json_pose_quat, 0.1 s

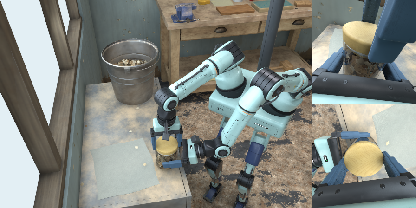R 476 -151 918, 0 0 -100, 70 -71 0, 88. L 479 -152 853, 56 -80 -21, -82 -57 2, 90. Camera 1086 274 1748, -61 -47 -64, -59 81 -3
{"right": {"position": [0.476, -0.151, 0.918], "rotation": [0.002, 0.926, 0.378, 0.000], "gripper": 0.088}, "left": {"position": [0.479, -0.152, 0.853], "rotation": [0.296, 0.693, -0.356, 0.553], "gripper": 0.090}}

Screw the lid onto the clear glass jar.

{"right": {"position": [0.475, -0.150, 0.916], "rotation": [-0.001, 0.927, 0.376, -0.001], "gripper": 0.078}, "left": {"position": [0.479, -0.152, 0.852], "rotation": [0.295, 0.693, -0.354, 0.554], "gripper": 0.080}}
